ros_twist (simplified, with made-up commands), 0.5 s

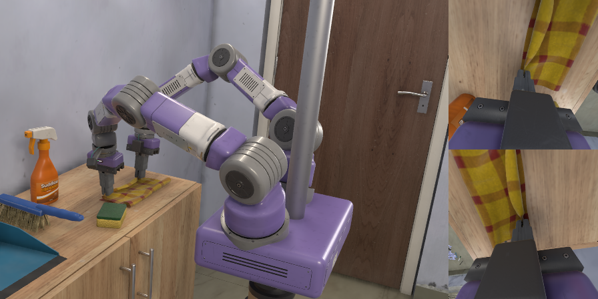R 541 -246 27, 0 14 -99, 100 -1 0, 2. L 552 -76 27, 0 -14 -99, -100 0 0, 2. Camera -289 1208 668, 33 -89 -31, -92 -38 8

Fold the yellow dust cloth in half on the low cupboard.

right_twist: {linear: {x: 0.000, y: 0.000, z: 0.000}, angular: {x: 0.00, y: 0.00, z: 0.00}}
right_gripper: {position: 0.024}
left_twist: {linear: {x: 0.000, y: 0.000, z: 0.000}, angular: {x: 0.00, y: 0.00, z: 0.00}}
left_gripper: {position: 0.022}
